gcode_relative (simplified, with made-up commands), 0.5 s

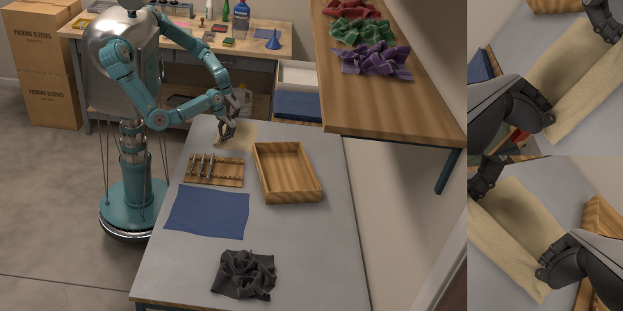R 481 -76 839, -27 -2 -96, 96 7 -27, 0, tips 16 41 123, 21 54 124, 4 52 123. L 480 101 839, -27 2 -96, -96 6 27, 0, tips 15 -39 123, 20 -54 125, 4 -53 124. Base. Camera 683 -1730 1960, -7 80 -59, 99 13 6

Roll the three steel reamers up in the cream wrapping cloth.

T1 G91 G1 X6.0 Y-1.0 Z-2.1 A-0.5 B1.6 C0.0 S0.0
T2 G91 G1 X6.5 Y0.1 Z-1.7 A0.1 B2.0 C-0.1 S0.0
